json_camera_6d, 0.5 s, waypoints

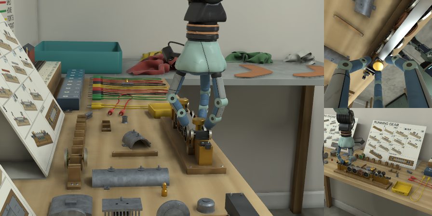R 70 20 885, -3 97 23, 97 -3 23, 37, tips 0 -27 147, 24 14 147, -22 13 147. Base. Camera 304, 3 -97 -23
{"arm": {"position": [0.070, 0.020, 0.885], "rotation": [-0.226, -0.232, 0.946, 0.974, -0.028, 0.226], "gripper": 0.037, "thumb": [0.000, -0.027, 0.147], "index": [0.024, 0.014, 0.147], "middle": [-0.022, 0.013, 0.147]}, "base": [0.000, 0.000, 0.000]}

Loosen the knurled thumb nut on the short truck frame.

{"arm": {"position": [0.071, -0.002, 0.880], "rotation": [-0.226, -0.232, 0.946, 0.974, -0.028, 0.225], "gripper": 0.037, "thumb": [0.000, -0.027, 0.147], "index": [0.024, 0.014, 0.147], "middle": [-0.023, 0.013, 0.147]}, "base": [0.000, 0.000, 0.000]}
